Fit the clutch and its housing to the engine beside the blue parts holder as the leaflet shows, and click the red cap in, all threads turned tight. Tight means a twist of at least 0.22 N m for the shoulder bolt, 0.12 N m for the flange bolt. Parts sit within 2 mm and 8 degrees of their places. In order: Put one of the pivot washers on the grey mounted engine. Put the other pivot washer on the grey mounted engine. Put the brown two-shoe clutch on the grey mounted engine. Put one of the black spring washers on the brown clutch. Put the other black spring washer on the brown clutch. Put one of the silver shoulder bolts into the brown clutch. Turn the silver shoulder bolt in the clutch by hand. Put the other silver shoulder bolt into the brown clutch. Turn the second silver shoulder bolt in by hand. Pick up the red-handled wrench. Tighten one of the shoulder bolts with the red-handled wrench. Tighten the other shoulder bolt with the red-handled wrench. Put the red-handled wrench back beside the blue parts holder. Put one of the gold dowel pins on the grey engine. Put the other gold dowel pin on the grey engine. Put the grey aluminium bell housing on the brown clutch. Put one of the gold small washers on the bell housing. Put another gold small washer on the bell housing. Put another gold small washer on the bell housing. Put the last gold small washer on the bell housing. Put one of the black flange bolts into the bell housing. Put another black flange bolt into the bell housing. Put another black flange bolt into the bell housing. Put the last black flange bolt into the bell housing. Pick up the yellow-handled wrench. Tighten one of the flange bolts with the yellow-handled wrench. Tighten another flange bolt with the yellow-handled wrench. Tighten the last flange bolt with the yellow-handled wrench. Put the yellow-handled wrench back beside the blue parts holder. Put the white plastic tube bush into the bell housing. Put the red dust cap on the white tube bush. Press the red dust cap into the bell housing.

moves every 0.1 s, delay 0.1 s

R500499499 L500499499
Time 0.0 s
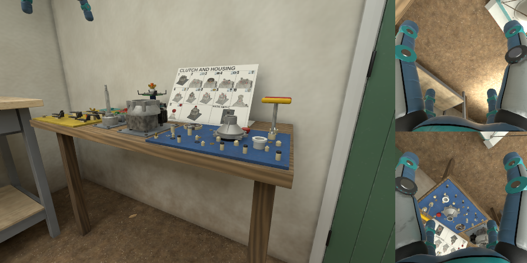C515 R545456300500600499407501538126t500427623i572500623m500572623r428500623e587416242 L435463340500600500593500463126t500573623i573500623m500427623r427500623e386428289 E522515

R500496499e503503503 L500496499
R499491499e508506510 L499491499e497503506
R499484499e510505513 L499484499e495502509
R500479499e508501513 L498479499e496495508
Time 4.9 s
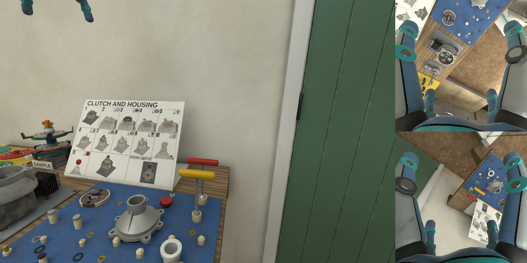C515 R548456300500600499408501538126t500427623i572500623m500572623r428500623e593435254 L438464340500600500593500463126t500573623i573500623m500427623r427500623e387443298 E522515

E571563
E588578
E583574
E558551
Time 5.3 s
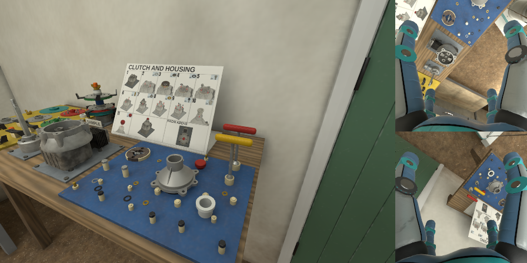C525 R559451292500600499416501554126t500427623i572500623m500572623r428500623e595430238 L458459351500600500585500447126t500573623i573500623m500427623r427500623e401439319 E536527

hold
hold
hold
hold
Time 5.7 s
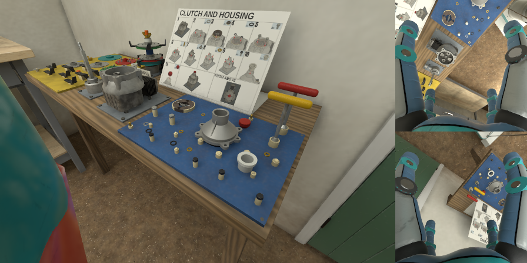C537 R573452273500600499431501573126t500427623i572500623m500572623r428500623e595431213 L489460356500600500569500428126t500573623i573500623m500427623r427500623e426439338 E547537

hold
hold
hold
Li503500499r497500499
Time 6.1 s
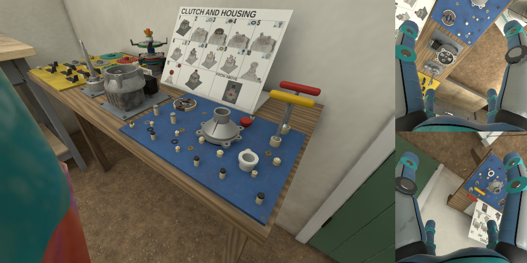C537 R574452273500600499432501573126t500427623i572500623m500572623r428500623e595431212 L490460356500600500569500428126t500573623i573500623m500427623r427500623e427439339 E547537

Li511500495r489500495
Li514500492r486500492
Li518500489r482500489
Li513500490r487500490
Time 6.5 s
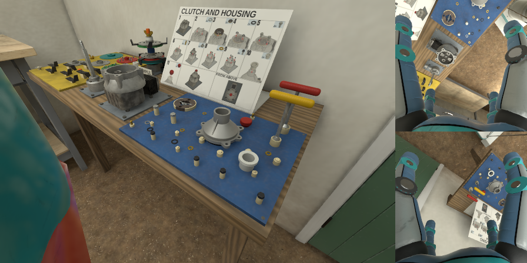C537 R574452273500600499432501573126t500427623i572500623m500572623r428500623e595431212 L490460356500600500569500428126t500573623i582500619m500427623r418500619e427439339 E547537

Li510500492r490500492
hold
Li503500498r497500498
Lt500497500m500504500
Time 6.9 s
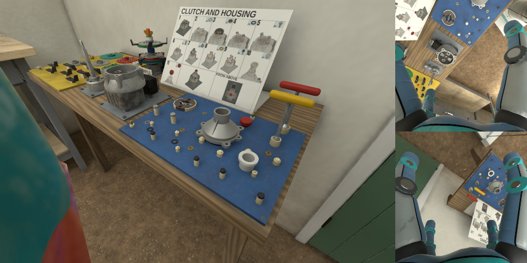C537 R574452273500600499432501573126t500427623i572500623m500572623r428500623e595431212 L490460356500600500569500428126t500573623i595500609m500427623r405500609e427439339 E547537

R502499494e503497493 L500502499500498500500t500488500m500512500
R506499488e506493485 L502506499500496500500t500488500m500512500
R513498479e510489474 L504512499500493500500t500490500m500511500
R518498471e513487464 L506518499500490500500t500493500m500511500
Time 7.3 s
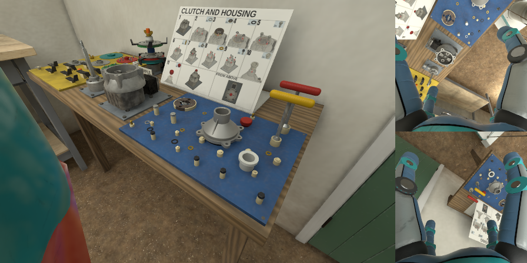C537 R575452271500600499432501573126t500427623i572500623m500572623r428500623e597429209 L490461356500600500571500430112t500562624i597500608m500438624r403500608e427440339 E547537

R524498462e514486453 L508524499500487500500t500495500m500511500
R529499455e513486445 L510530499500484500500t500495500m500511500
R531499451e511491443 L511534499500482499500t500494500m500511500
R530499451e511500448 L511535500501482499500t500493500m500511500
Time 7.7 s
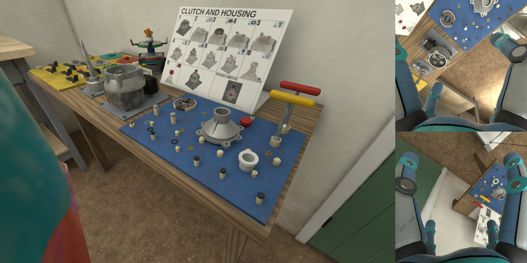C537 R585452256500600499432501573126t500427623i572500623m500572623r428500623e602424190 L494472356500600500583500444091t500555624i596500608m500450623r404500608e427442340 E547537

R526499457e510506458 L510531500501483500500t500492500m500512500
R522498465e507507467 L509526500500486500500t500492500m500512500
R516499475e504505476 L507522500500488500500t500492500m500512500
R510499484e500501484 L505519499500490500500t500491500m500513500
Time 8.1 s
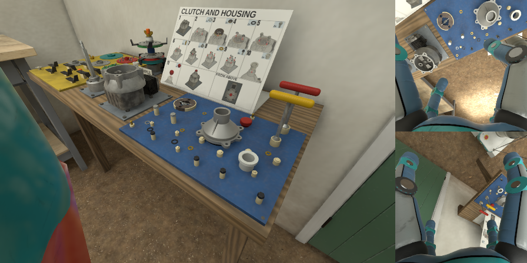C537 R597452238500600499432500573126t500427623i572500623m500572623r428500623e606425171 L499486356500600500594500466069t500545624i596500608m500463624r404500608e428445342 E547537

R505498491e499499491 L505517499500491499500t500488500m500513500
L506517500500491499500t500487499m500509499
L507521500500489500500t500487499m500507499
L509527500500486500500t500487500
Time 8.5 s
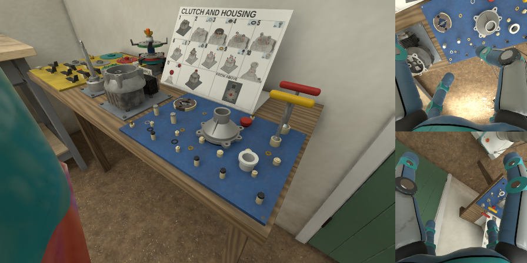C537 R600452233500600499432500573126t500427623i572500623m500572623r428500623e606425166 L501494356500600500598500481041t500532624i596500608m500477624r404500608e429448343 E547537

L511533500500482500500t500497499m500506498
L512537500500480499500t500487494i498500502m500522489r502500502
L513540500500479499500t500497500i499500500m500501500r501500500
L513540499500479500500t500488495i499500501m500513493r501500501
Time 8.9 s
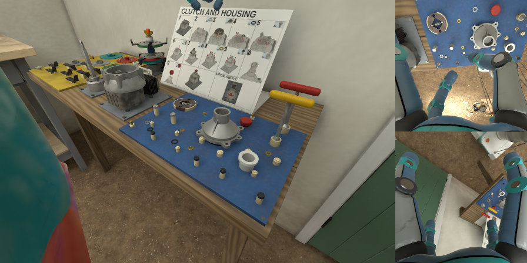C537 R600452233500600499432500573126t500427623i572500623m500572623r428500623e606425166 L506508356500600500600500506020t500520621i596500609m500487620r404500609e434452345 E547537

L512536499500481500500t500504503i501500499m500490505r499500499
L510531500501483500500t500503502i503500497m500491504r497500497
L508525500501486499500i502500498r498500498e510507502
L506520499500489499500t500501501i503500498r497500498
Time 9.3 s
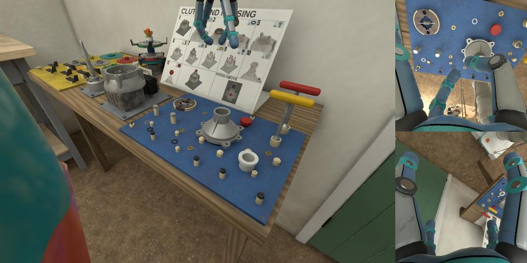C537 R600452233500600499432500573126t500427623i572500623m500572623r428500623e606425166 L511524356500600500594500534017t500517622i594500610m500487621r406500610e440459347 E547537

L506516499500491500500
L506516500500491500500i502500498r498500498
L506519500500490500500
L507523500500488500500
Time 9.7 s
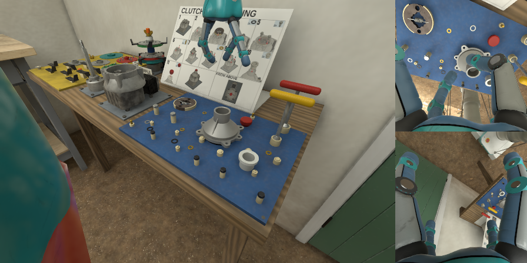C537 R600451233500600499432500573126t500427623i572500623m500572623r428500623e606425166 L514533356500600500588500548023t500518623i596500609m500482623r404500609e444461348 E547537

L509529499500485499500
L511534499500482499500
L511535500501481500500
L511533500501482500500
